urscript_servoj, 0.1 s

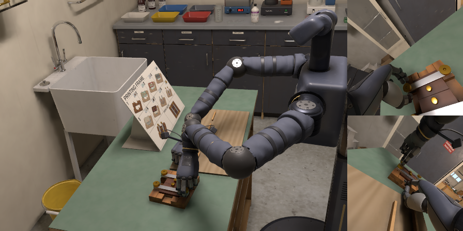R joints 93 -11 -131 61 -159 -23 -99, 513 244 -4, 0 35 -94, 2 94 35, 0, tips 33 78 94, 29 110 121, 5 40 64, -10 37 59, -22 38 54. L joints 91 66 -100 114 64 -111 142, 444 410 56, 1 0 -100, 12 -99 0, 34, tips 15 -22 124, 24 -71 125, 6 -71 125, -10 -40 66, -21 -39 59. Torso joints 660. Base. Camera 15 1370 966, 37 -79 -50, -92 -38 -8
servoj([1.6222, -0.1918, -2.2838, 1.0587, -2.7790, -0.3931, -1.7260]) # right
rq_move(255) # right
set_thumb([0.033, 0.078, 0.094]) # right
set_index([0.029, 0.110, 0.121]) # right
set_middle([0.005, 0.040, 0.064]) # right
set_ring([-0.010, 0.037, 0.059]) # right
set_little([-0.022, 0.038, 0.054]) # right
servoj([1.5825, 1.1541, -1.7509, 1.9816, 1.1208, -1.9341, 2.4804]) # left
rq_move(165) # left
set_thumb([0.015, -0.022, 0.124]) # left
set_index([0.024, -0.071, 0.125]) # left
set_middle([0.006, -0.071, 0.125]) # left
set_ring([-0.010, -0.040, 0.066]) # left
set_little([-0.021, -0.039, 0.059]) # left
set_torso([0.660])
set_base([0.000, 0.000, 0.0000])

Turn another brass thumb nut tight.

servoj([1.6277, -0.2353, -2.3451, 1.0268, -2.7874, -0.3988, -1.6848]) # right
set_index([0.025, 0.081, 0.126]) # right
set_ring([-0.010, 0.037, 0.058]) # right
set_little([-0.021, 0.038, 0.054]) # right
servoj([1.5786, 1.1517, -1.7510, 1.9701, 1.1189, -1.9282, 2.4708]) # left
rq_move(166) # left
set_thumb([0.016, -0.022, 0.124]) # left
set_ring([-0.010, -0.040, 0.065]) # left
set_base([0.000, 0.000, -0.0005])
